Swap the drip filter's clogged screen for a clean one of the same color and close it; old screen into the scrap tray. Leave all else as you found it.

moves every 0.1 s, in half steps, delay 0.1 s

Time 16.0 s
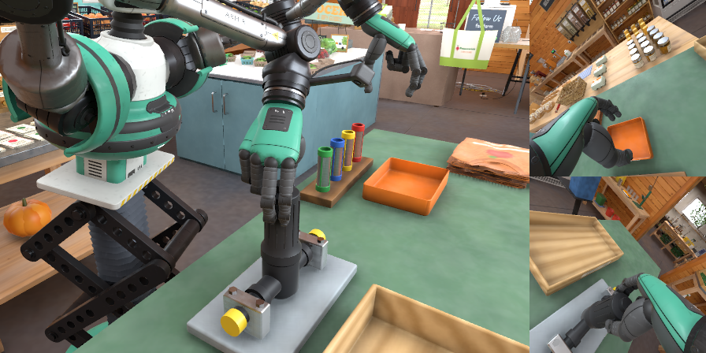C525 R505567372500600500497500400040t515518624i524573625m506573625r490540561l479540555e435493357 L560541447500600500404500528062t515492624i524415626m506414625r490459566l479461559e510517531

R502500499500386500500
R502500499500384500500i498481495m499482494r500500497l500501498
R501500502500386500500
R501502502499388498500
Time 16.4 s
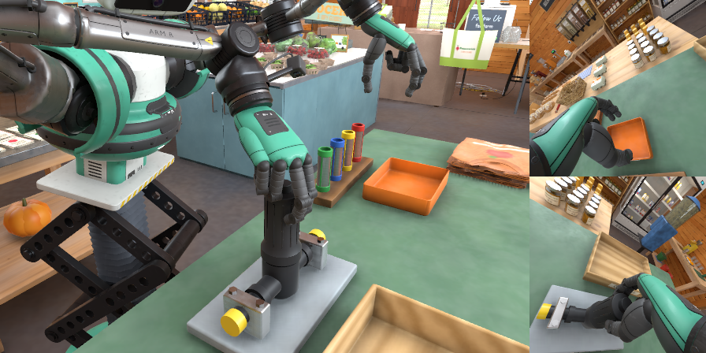C525 R505566372499600500581501441040t515518624i524573625m505573625r491540558l479541553e414511343 L560541447500600500404500528062t515492624i524415626m506414625r490459566l479461559e511517531

R501502502502392499500t503538487r499501498l500501498
R501502502502394499500
R501504502500394500500
R501504502499394498500r500502499
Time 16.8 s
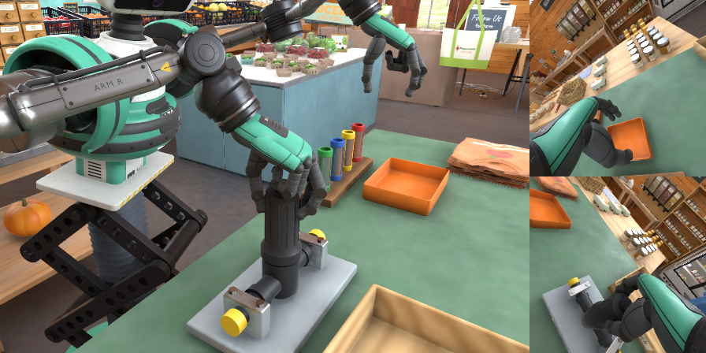C525 R505566372500600500600500507040t515518624i524573625m505572625r490541556l478541551e405538338 L560541446500600500404500528062t515492624i524415626m506414625r490459566l479461559e511517531

R501504502500394500500
R500504500500398500500e519422502
R499504498500400500500
R499502498502396499500
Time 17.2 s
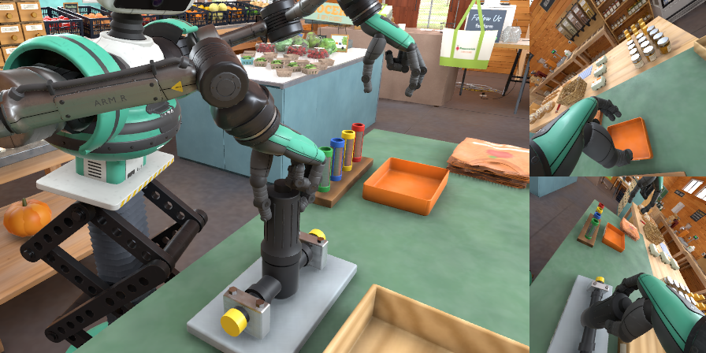C525 R505566372500600499566501575040t516518624i524573625m505572625r490543556l478541551e409526339 L560541447500600500404500528062t515492624i524415626m506414625r490459566l479461559e510517531

R499502498501390502500
R499502498501386502500
R500502500501384502500
R500502500501384502500
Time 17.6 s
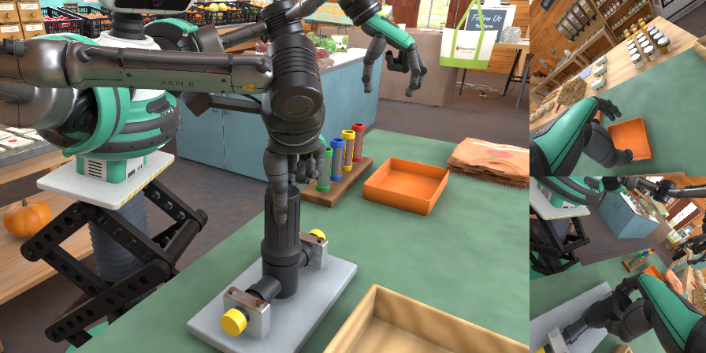C525 R505566373501600500488500599039t516519624i524574625m505573625r490543556l478541551e429512344 L560542447500600500404500528062t515492624i524415626m506414625r490459566l479461559e510517531

R500500500499384503500
R500500500498382501500
R500500500499390503500
R500500500499432503500
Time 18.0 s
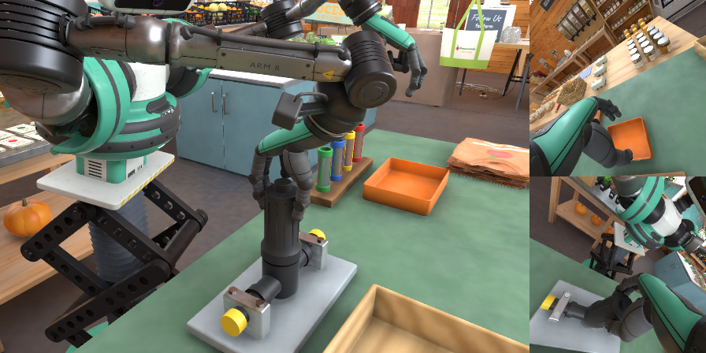C525 R505566373501600501417500556040t516519624i524574625m505573625r490543556l478541551e446509351 L560541447500600500404500528062t515492624i524415626m506414625r490459566l479461559e511517531

R500500500499476503500
hold
hold
Rt502528492i498485496m500486495
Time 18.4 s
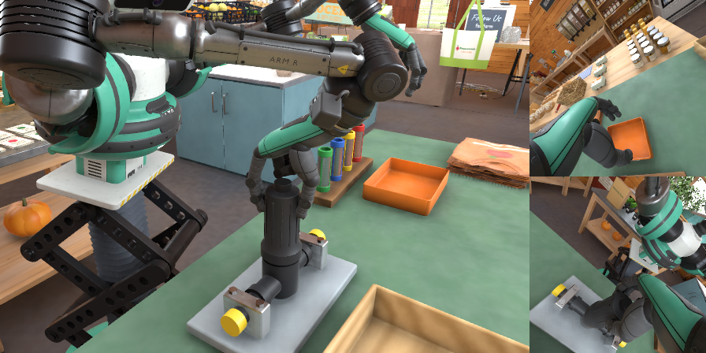C525 R505566373500600501412500547040t515519624i524574625m505573625r490543556l478541551e448508352 L560541447500600500404500528062t515492624i524415626m506414625r490459566l479461559e510517531

R498500501498498501500t500510499i499495500m500495499
Rt500499500i500501500m500501500
R500500500498502501500t500499500m500501500
R500502500499516503500t500499500i500502500m500502500
R500502500501536502500t500499500i500502500m500502500
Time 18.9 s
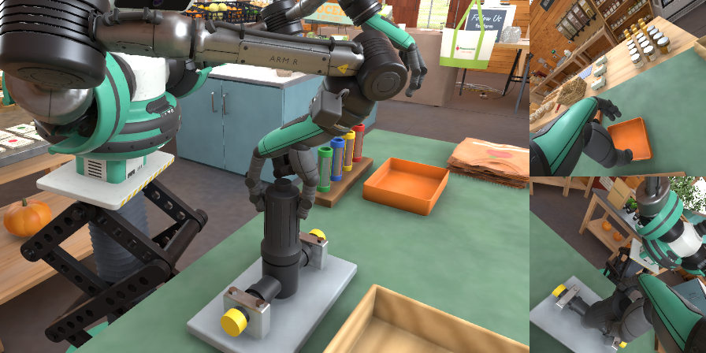C525 R505566372500600500413500549044t515516624i524576626m505575626r490543556l478541551e447508352 L560541447500600500404500528062t515492624i524415626m506414625r490459566l479461559e511517531

R500500500500570500500t501495500i500505500m500505500r500499501l500499501
R500500500500600500500i500506500m501505500r500497503l501498503
R500500500500612500500t500497500i500503500r500498506l500498505
R498500501500616500500m501501500r500499504
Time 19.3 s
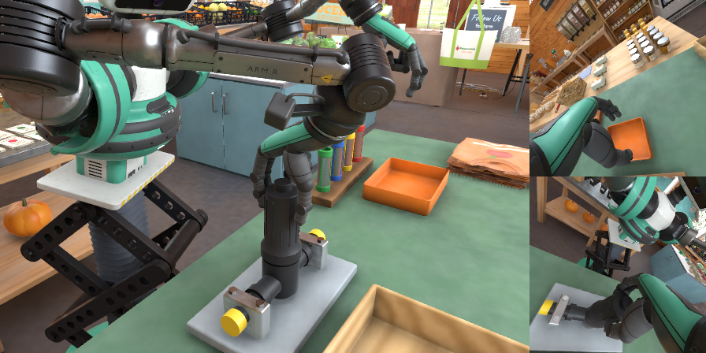C525 R505566372500600500454500589054t515512624i524581626m506580626r490540558l479540553e436511346 L560542447500600500404500528062t515492624i524415626m506414625r490459566l479461559e511517531

R499500503502618499500t500501500i500499500r500500503l500500502
R501500502502616499500r500500502l501500502e393542474
R501500502500610500500t500501500r500500502
R500500504500604500500r500500502
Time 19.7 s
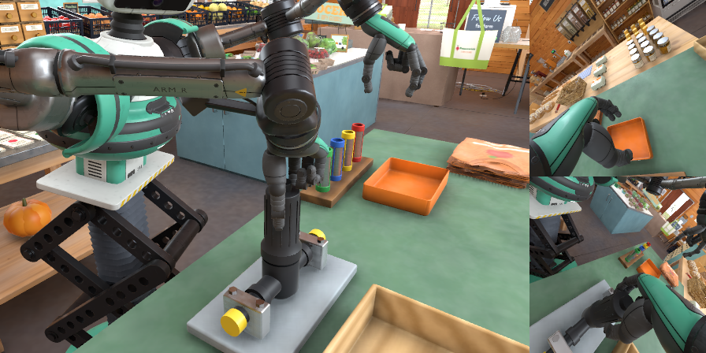C525 R505566372499600499539501592053t515513624i524581626m506581626r490540562l479539557e414520340 L560542447500600500404500528062t515492624i524415626m506414625r490459566l479461559e511518531

R500498504500600500500r500500502l500500502
R503498505500598500500r500500502
R502498504499602498500r500500502l500500502
R501500502497604499500
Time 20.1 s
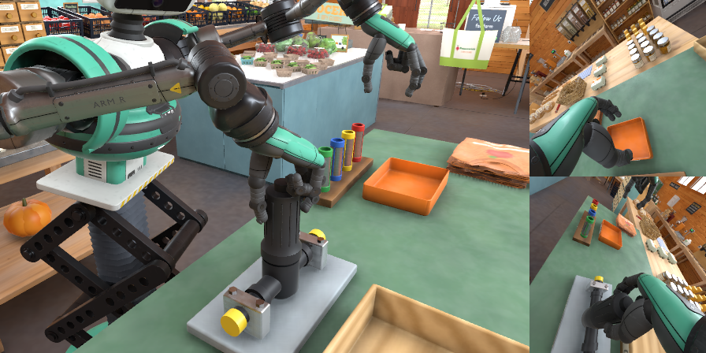C525 R505566372499600500595501530053t515513624i524581626m506581626r490540565l479539559e405539338 L560541447500600500404500528062t515492624i524415626m506414625r490459566l479461559e511517531

R502498499498606501500
R499496498498606501500e513380509
R497496497498608501500
R497498499498612501500
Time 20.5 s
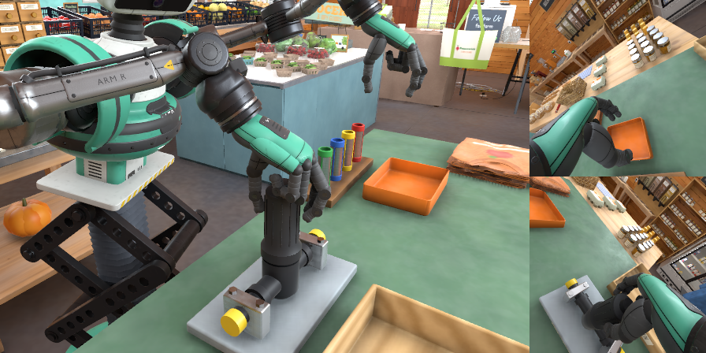C525 R505566372500600500588501452053t515513624i524581626m506581626r490540566l479539560e409519340 L560541447500600500404500528062t515492624i524415626m506414625r490459566l479461559e511517531

R500498500498616501500
R501498502500616500500
R502498499500616500500e604430564
R499498498500618500500e602474545
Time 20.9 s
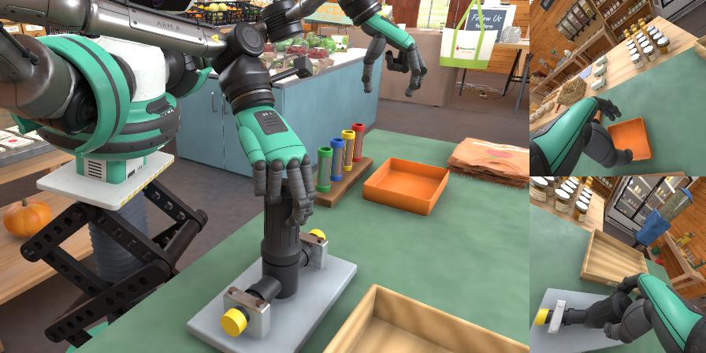C525 R505566372500600500531500405053t515513624i524581626m506581626r490540566l479539560e429494354 L560542447500600500404500528062t515492624i524415626m506414625r490459566l479461559e511517531

R497500499501618502500
R497502499501616502500
R498498501501608502500e562506529
R498498501501568502500
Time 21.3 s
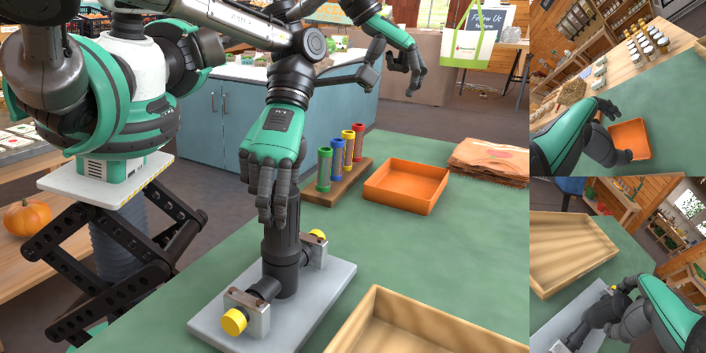C525 R505567372500600499447499415053t515513624i524581626m506581626r490540566l479539560e446493362 L560542447500600500404500528062t515492624i524415626m506414625r490459566l479461559e511517531

R499498498502526499500
hold
hold
hold
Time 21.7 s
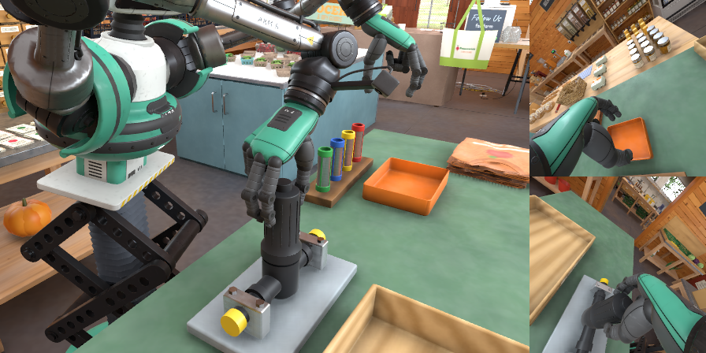C525 R505566372500600500430500428053t515513624i524581626m506581626r490540566l479539560e447493363 L560541447500600500404500528062t515492624i524415626m506414625r490459566l479461559e511517531

hold
R500500500501498502500t500505500i500495500m500494500
hold
R500500500500498500500t500505500i500495500m500494500
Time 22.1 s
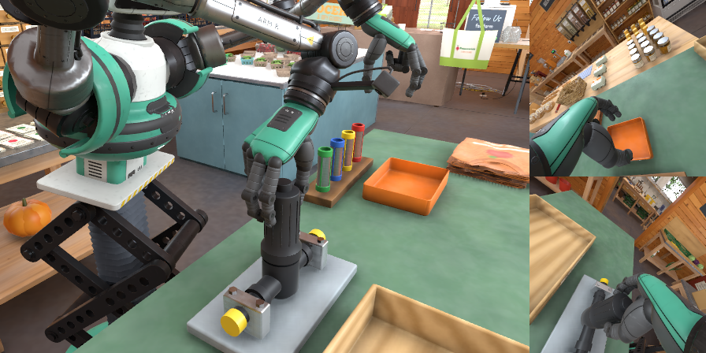C525 R505566372499600500431500428046t515516624i524577626m506576626r490540566l479539560e447494363 L560542447500600500404500528062t515492624i524415626m506414625r490459566l479461559e511517531

Rt500499500i500494500m500494500
R498500501500496500500i500494500m500499500
R498500501500492500500t500501500i500499500m500498499
R501500502500482500500t500517497i499494498m500493497r500500499l500500499
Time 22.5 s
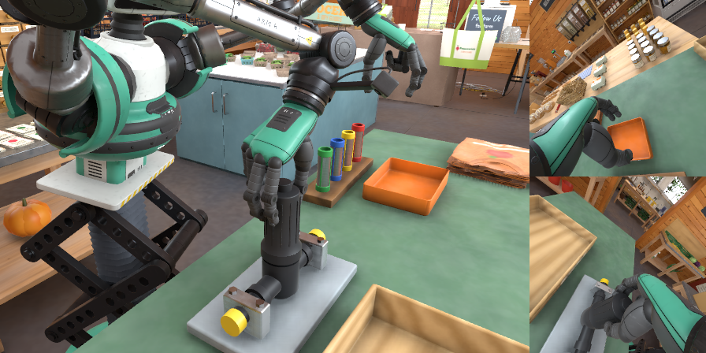C525 R505567372500600500434500425044t516515625i524573626m506574626r490540566l479539560e447493362 L560541447500600500404500528062t515492624i524415626m506414625r490459566l479461559e511517531

R501498502500464500500t502531493i498488497m499487496r500500497l501500497
R500498500499430498500t502538488i498482495m499482494
R500498500499400498500r500500497l501501497
R500498500500388500500t502537488i498480495m500481493r500500497l501500497
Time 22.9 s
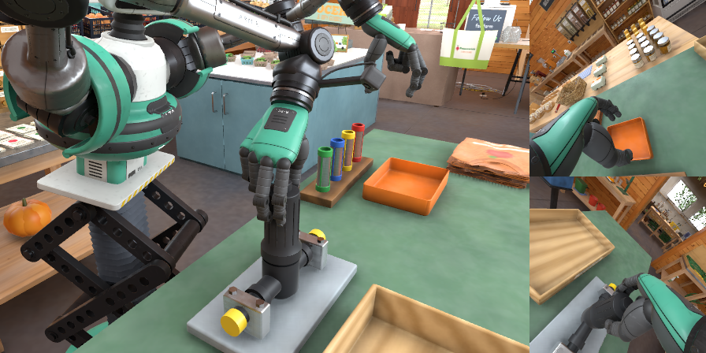C525 R505567372500600500488500401040t516519624i524573625m505573625r490540562l479540556e439493359 L560541447500600500404500528062t515492624i524415626m506414625r490459566l479461559e511517531

R500498500500386500500l500500498
R500500500502386499500r500500497l500500498e402568431
R500500500502384499500
R500500500501386497500r500501497l500501498
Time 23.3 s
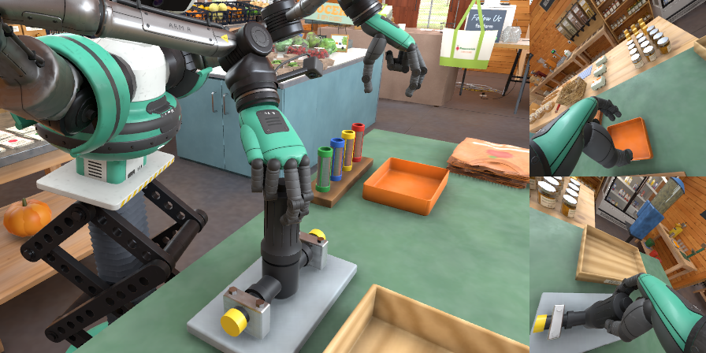C525 R505566372499600500568501427040t516518624i524572625m506573625r490540559l479540554e419506345 L560541447500600500404500528062t515492624i524415626m506414625r490459566l479461559e511517531

R501502502499390498500
R501502502499392498500
R501502502500392500500i498481495m500481494r499501499l500501498
R501504502500394500500
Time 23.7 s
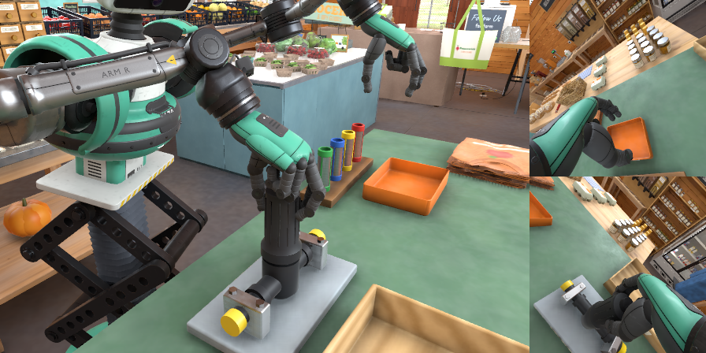C525 R505566372500600500599500490040t515518624i524572625m506573625r490541557l479541552e406535338 L560541447500600500404500528062t515492624i524415626m506414625r490459566l479461559e511517531

R501504502502394499500
R500504500502396499500i498482495r500501499
R500504500502398499500e521432502
R499504498500398500500
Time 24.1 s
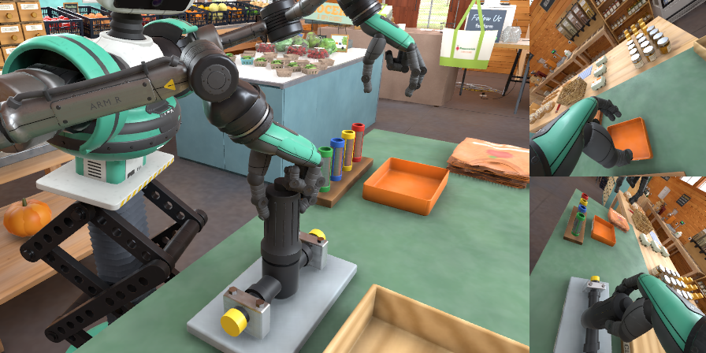C525 R505566373500600499578500563040t515518624i524572625m506573625r490542556l478541551e407531338 L560541447500600500404500528062t515492624i524415626m506414625r490459566l479461559e510517531

R501502497500396500500
R501502497500392500500
R501502497501388502500
R501502497501384502500
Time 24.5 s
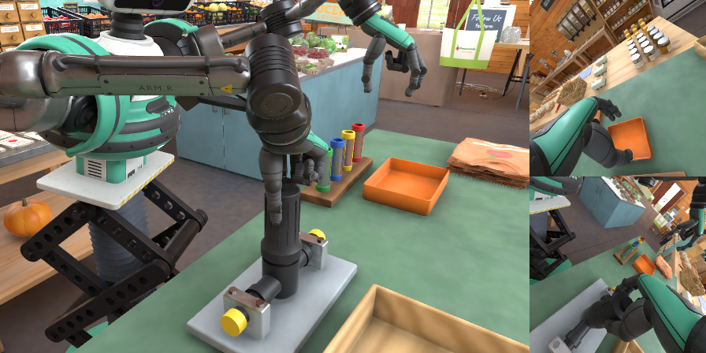C525 R505566373501600499508501600040t516519624i524573625m506573626r490542556l478541551e424514342 L560541447500600500404500528062t515492624i524415626m506414625r490459566l479461559e510517531

R500502500501382502500
R500502500499382503500
R500500500499384503500
R500500500499394503500
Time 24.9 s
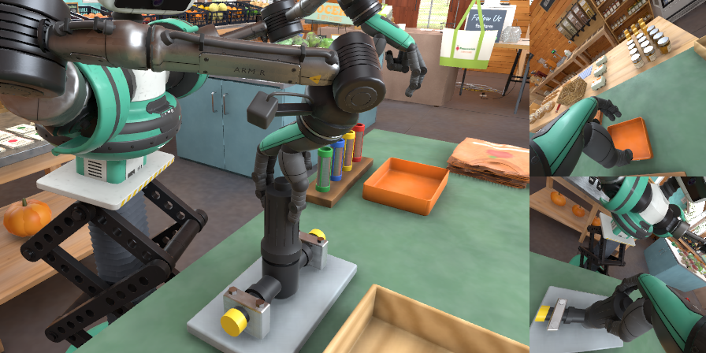C525 R505566373501600501422500562039t516519624i524573625m506573626r490542556l478541551e443509349 L560542447500600500404500528062t515492624i524415626m506414625r490459566l479461559e511517531

R500500500499436503500
hold
hold
hold
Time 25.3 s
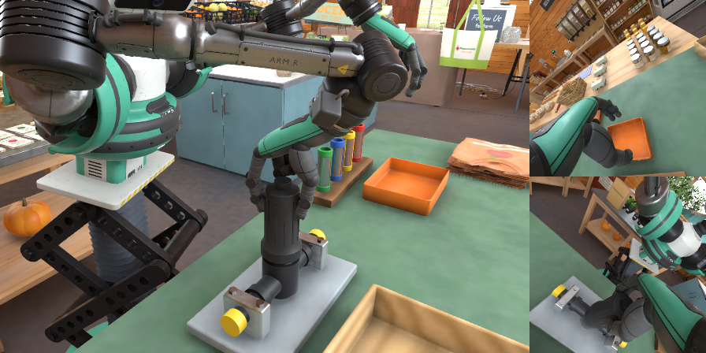C525 R505566373500600500412500547039t516519624i524573625m506573626r490542556l478541551e448509352 L560541447500600500404500528062t515492624i524415626m506414625r490459566l479461559e511517531

Rt500527493i498486497m500486496
R500500500500498500500t500508499i500496499m500496499
Rt500499500i500501500m500501500
R500500500500502500500t500499500i500501500m500501500
R500502500498516501500t500499500i500502500m500502500
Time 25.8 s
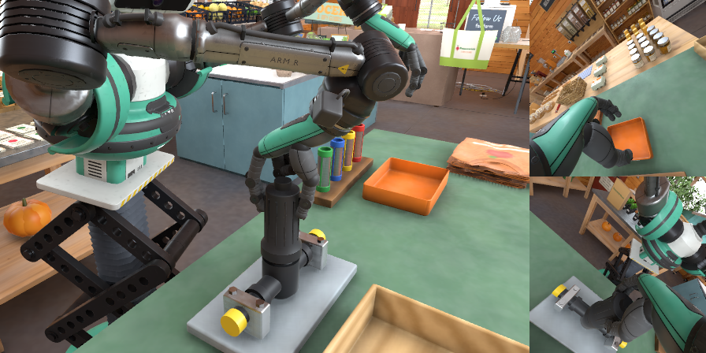C525 R505566373500600500412500547044t516516624i524575625m506575626r490542556l478541551e448509352 L560541447500600500404500528062t515492624i524415626m506414625r490459566l479461559e511517531

R500502500500536500500t500498500i500502500m500502500
R500500500500568500500t500494500i500506500m500505500r500499502l500499501
R500500500500600500500t500495500m500506499r500500504l500499503
R500500500500614500500t500498500m500503499r500499503l501498506
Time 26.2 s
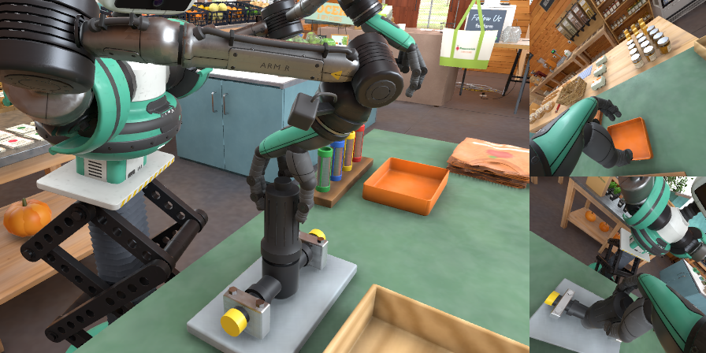C525 R505566373500600499445501583053t516512625i524580626m506580626r490541558l478540552e440510348 L561542447500600500404500528062t515492624i524415626m506414625r490459566l479461559e511517531

R498500501502616499500t500501500i499500500r500499506
R498500501502616499500m500499500l500500503
R501500502502616499500r500499505l500500503
R501500502502612499500t499501500r500500502l500500502
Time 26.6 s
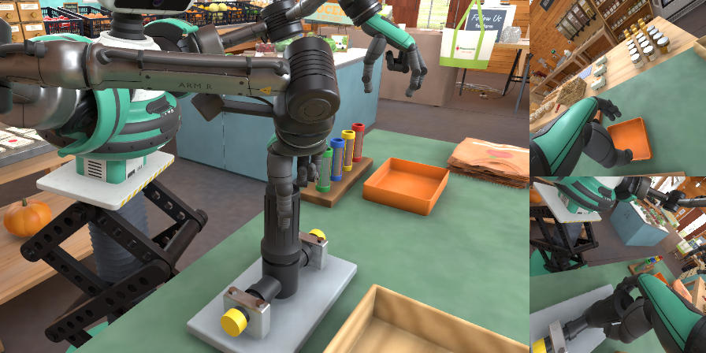C525 R505566372499600499529501596053t516513625i523580626m506581625r490540564l478539557e419518340 L560541447500600500404500528062t515492624i524415626m506414625r490459566l479461559e511517531

R499500503500608500500r500500502
R500498504500604500500l500500501
R503498505499600498500
R503498503499602498500
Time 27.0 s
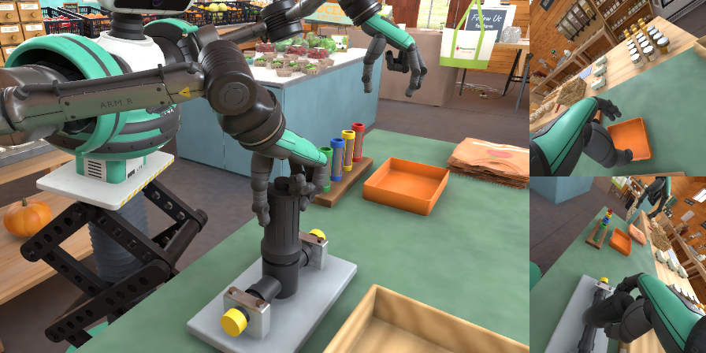C525 R505566372499600500584501554052t515513624i523580626m506581625r490540566l478539559e406536338 L560541447500600500404500528062t515492624i524415626m506414625r490459566l479461559e511517531

R503498501498606501500
R500498500498606501500
R497498499498606501500
R498498496498608501500
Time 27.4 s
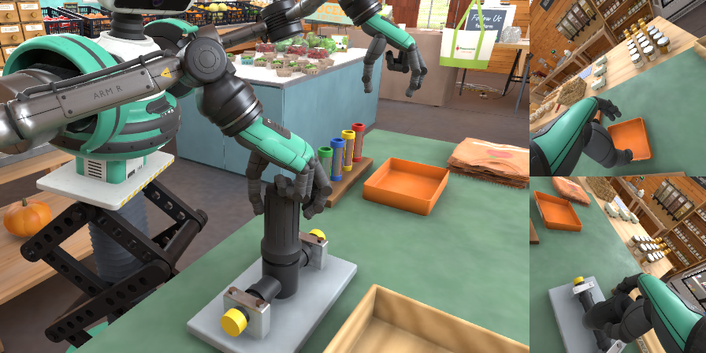C525 R505566372500600501595501469052t515513624i523580626m506581625r490540566l478539559e407529338 L560541447500600500404500528062t515492624i524415626m506414625r490459566l479461559e511517531

R499498498496612502500
R500498500498614501500
R500496500498616501500
R500498500498618501500
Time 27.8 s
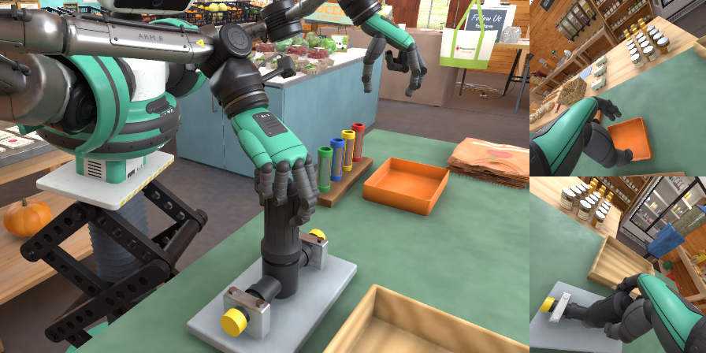C525 R505566372500600500539500408052t515513624i523580626m506581625r490540566l478539559e424498350 L560541447500600500404500528062t515492624i524415626m506414625r490459566l479461559e511517531

R500498500500618500500
R500498500500616500500
R500498500501616502500
R500500500501606502500
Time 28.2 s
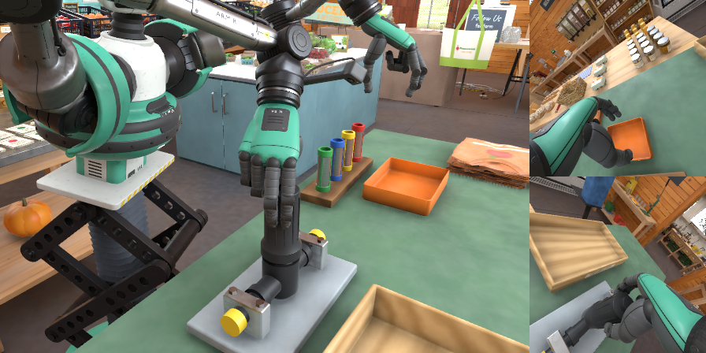C525 R505567372500600500464500407052t515513624i523580626m506581625r490540566l478539559e443491363 L560541447500600500404500528062t515492624i524415626m506414625r490459566l479461559e511517531

R500500500501564502500
hold
hold
R497498499
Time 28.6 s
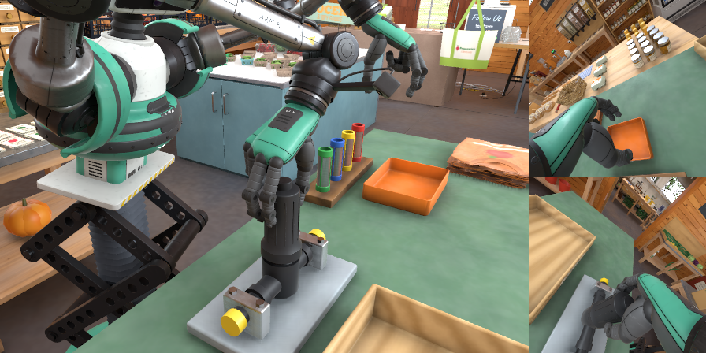C525 R505567372499600500431499428052t515513624i523580626m506581625r490540566l478539559e448492365 L560541447500600500404500528062t515492624i524415626m506414625r490459566l479461559e511517531

hold
hold
Rt500505500i500495500m500495500
hold
Rt500505500i500495500m500495500
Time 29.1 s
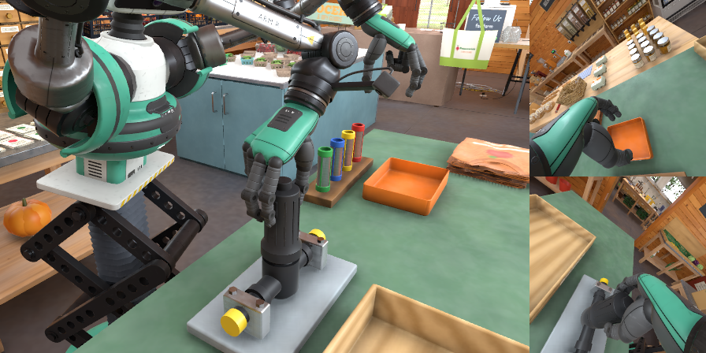C525 R505567372499600500431500428046t515516625i523576626m506577625r490540566l478539559e447492365 L560542447500600500404500528062t515492624i524415626m506414625r490459566l479461559e511517531

R500500500499498498500t500499500i500495500m500495500
R500500500499496498500i500499500m500495500
R500498500500494500500t501508499i500496499m500497499
R500500500500486500500t502523495i499489498m500491497r500500497l501500498e494504492
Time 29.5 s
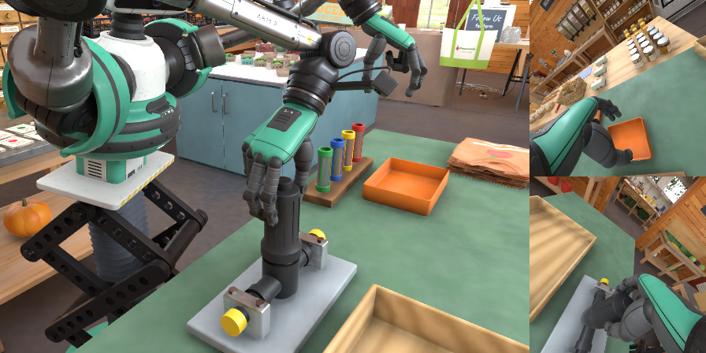C525 R505566372500600500433500426044t515516625i523575626m506574626r490540566l478539559e447491364 L560541447500600500404500528062t515492624i524415626m506414625r490459566l479461559e511517531

R501500502500474500500t503536490i499483496m500485495
R500498500500446500500t503537488i498481495m500483494r500500497l501501497
R499498498500410500500t503537488i498479495m499481494r500500497
R500498500502390499500r500500497l501500498
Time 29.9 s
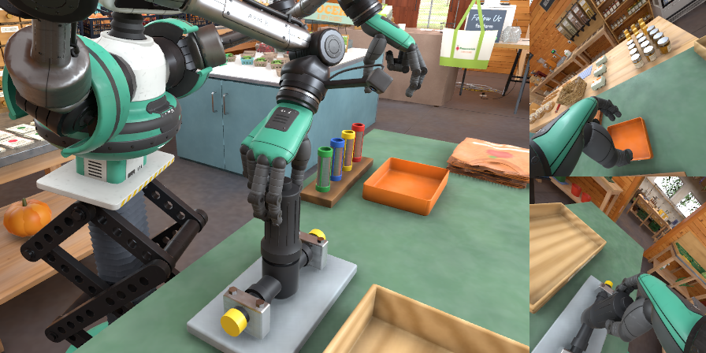C525 R505567372500600500469500405040t515519624i523574625m506573625r490540562l479540556e440491360 L560542447500600500404500528062t515492624i524415626m506414625r490459566l479461559e511517531

R500498500500386500500i498480495r500500497l500500498
R500500500499386498500r500500497l500500498
R500500500501384497500e397584431
R501500502502386499500m501483494r500501497l500501498
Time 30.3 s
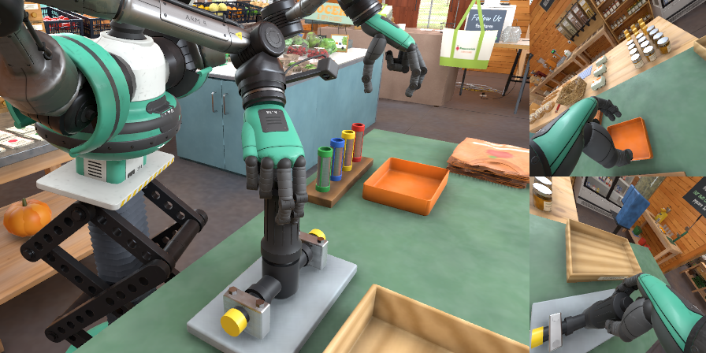C525 R505566372500600500543500410040t515518624i523574625m505572625r490540559l479540554e420502347 L560541447500600500404500528062t515492624i524415626m506414625r490459566l479461559e511517531

R501502502500388500500
R501502502500390500500
R500502504500392500500r499501499l500501498
R500504504500394500500
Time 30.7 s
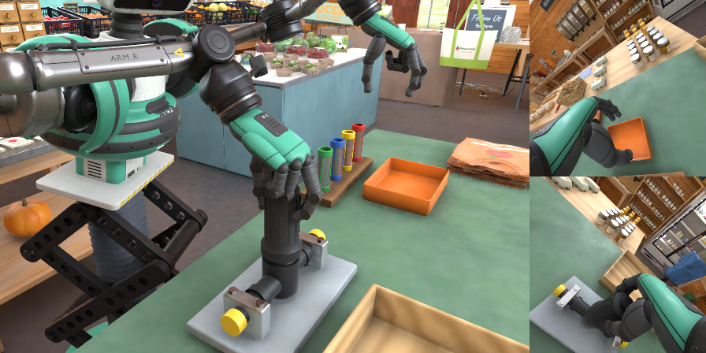C525 R505566372500600500598500482040t515518624i523573625m506573625r490541557l478541552e406532338 L560541447500600500404500528062t515492624i524415626m506414625r490459566l479461559e511517531

R500504504502394499500
R499504503502394499500r500502499
R498504501500396500500e516434501
R499504498500400500500
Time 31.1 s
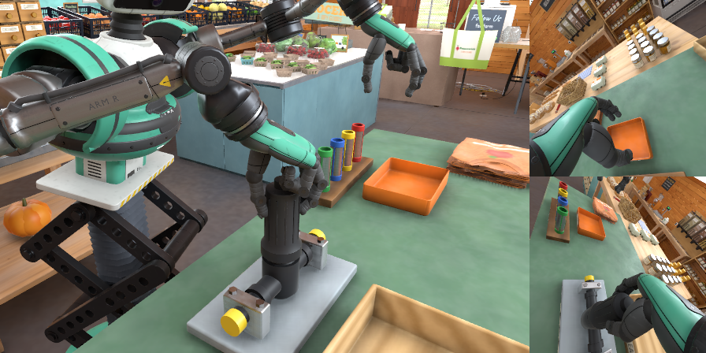C525 R505566372500600499587500549040t514518624i524573625m506573625r490543556l478542551e406532338 L560541447500600500404500528062t515492624i524415626m506414625r490459566l479461559e511517531

R499502498501398502500
R499502498501392502500
R499502498500388500500
R499500498501386502500
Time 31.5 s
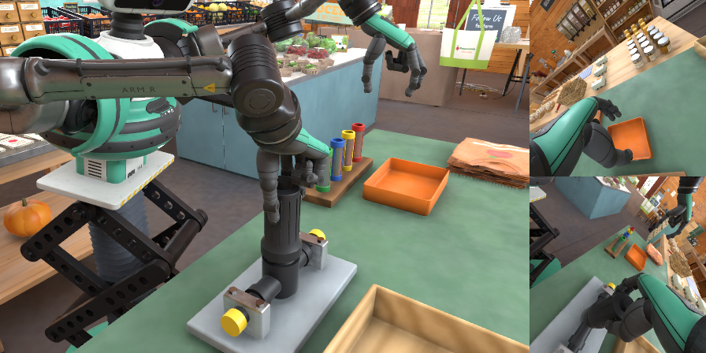C525 R505566373501600499526501596040t515519624i524574625m506573625r490543556l478542551e421515342 L560541447500600500404500528062t515492624i524415626m506414625r490459566l479461559e510517531

R499500498501384502500
R500498500501384502500
R498498501499388503500
R499496503499396503500
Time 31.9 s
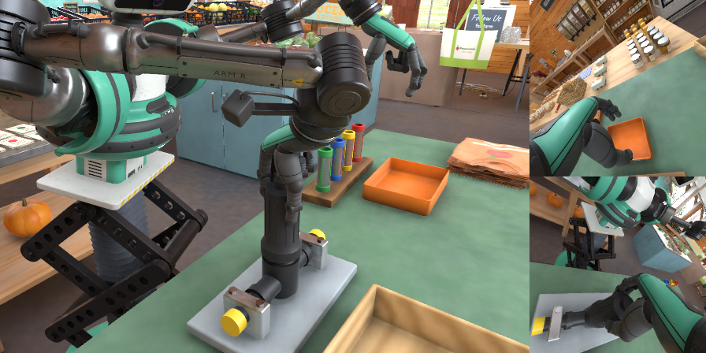C525 R505566372501600501436500577040t515519624i524574625m506573625r490543556l478542551e441509349 L560542447500600500404500528062t515492624i524415626m506414625r490459566l479461559e511517531

R499494503499424503500
R502496504497458503500
R499498503498482501500
R498498501498494501500
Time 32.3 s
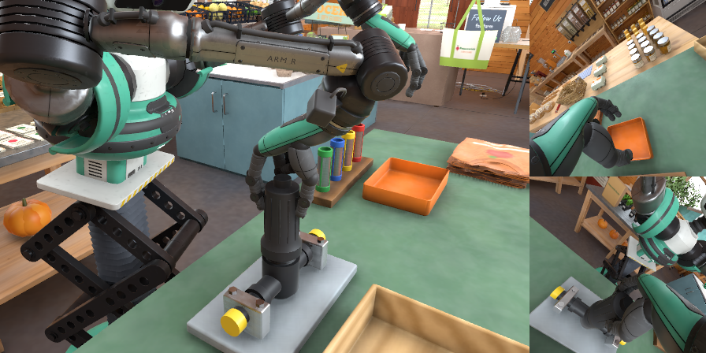C525 R505565372500600501412500548040t515519624i524574625m506573625r490543556l478542551e448508352 L560541447500600500404500528062t515492624i524415626m506414625r490459566l479461559e511517531

hold
hold
hold
hold
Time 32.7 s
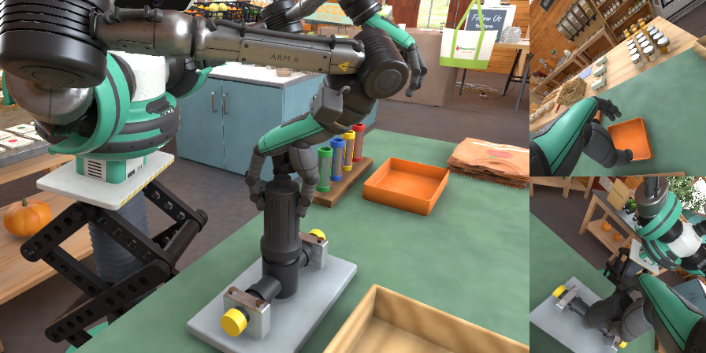C525 R505565372500600500412500547040t515519624i524574625m506573625r490543556l478542551e448508352 L560541447500600500404500528062t515492624i524415626m506414625r490459566l479461559e511517531

R498476501500502500500 L487500486500506500500
R498452501500506500500 L473502466500514500500
R500436500500520500500 L457504445500524500500
R500428500500536500500 L447506432500530500500
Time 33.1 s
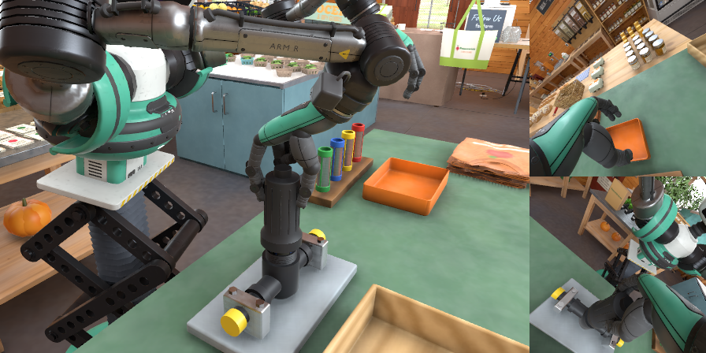C525 R505558373500600500414500550040t515519624i524574625m506573625r490543556l478542551e446506353 L557542442500600500406500535062t515492624i524415626m506414625r490459566l479461559e511518528

R500424500500542500500 L441508424498534501500
R497426497500546500500 L437508421498536501500e504502461
R486440480502558499500 L437506421500536500500e501498455
R473458460502570499500 L440506422500536500500e501502453
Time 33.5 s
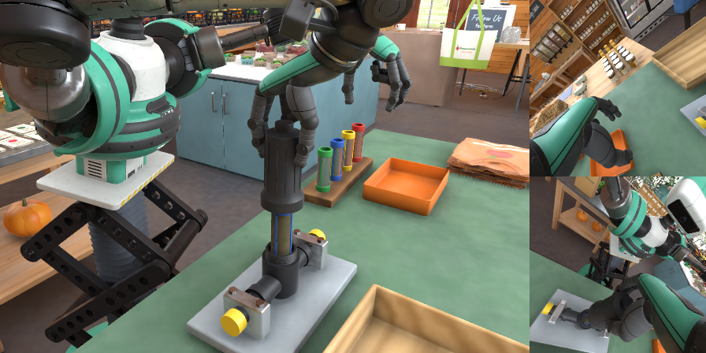C525 R504541371500600500441500580040t515519624i524574625m506573625r490543556l478542551e440503352 L542544423500600501420500561062t515492624i524415626m506414625r490459566l479461559e512518519

R457480440501578502500 L439506420498536501500
R449494429501582502500 L438506418498534501500
R448502425500584500500 L437508421498534501500
R446502426500584500500 L438508423500536500500
